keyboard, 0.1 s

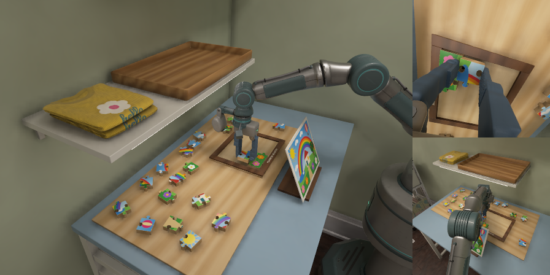R 126 640 882, 0 100 0, -86 0 51, 44. Base. Camera 694, -1 54 84, 100 1 0

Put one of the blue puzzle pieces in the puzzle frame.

> f2 x10
